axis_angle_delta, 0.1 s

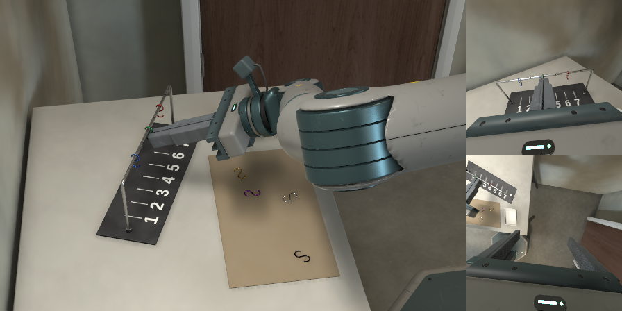R 557 -459 355, 0 0 -100, 0 -100 0, 128. L 704 -108 99, 85 -33 -41, -36 -93 0, 1. Camera 703 870 927, -9 -74 -67, -99 13 -1

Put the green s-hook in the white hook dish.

right position: 0.0 0.0 0.0; rotation: -0.68 -0.73 -0.02 0.1
left position: -0.3 0.2 0.3; rotation: -0.56 -0.83 -0.08 0.1; gripper: 0.0
